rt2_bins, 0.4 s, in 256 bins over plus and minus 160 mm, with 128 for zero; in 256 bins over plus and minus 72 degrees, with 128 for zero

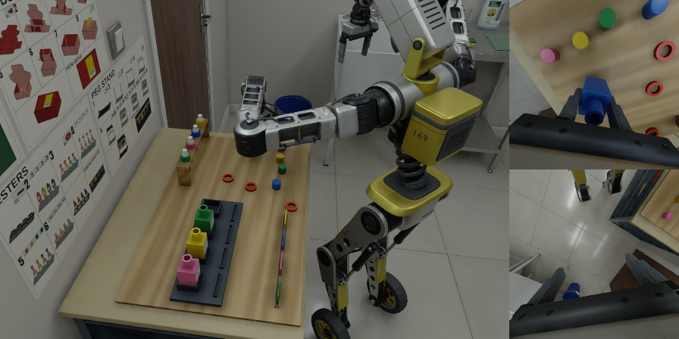R 389 -110 295, 0 0 -100, 0 100 0, 110. L 387 325 88, 0 0 -100, -22 98 0, 44. Base. Camera -541 986 899, 62 -45 -64, -57 -82 2

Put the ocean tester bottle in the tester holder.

0 128 128 128 128 128 128 0 82 203 142 128 128 90 176 128 128 128
